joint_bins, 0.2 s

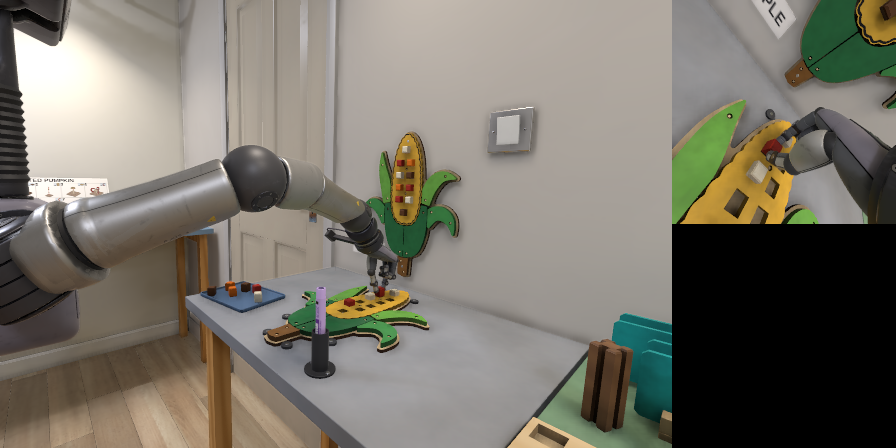R joints 118 22 39 62 -68 -40 34, 685 -160 37, 0 -2 -100, 100 -2 0, 5, tips 13 26 104, 13 50 105, 6 38 53, -9 36 47. Torso joints 607. Base. Camera 99 -676 286, 65 75 -13, 76 -65 2

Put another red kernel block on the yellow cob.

127 128 126 129 127 131 130 0 127 128 128 128 128 128 128 128 128 128 129 128 128 128 128 128
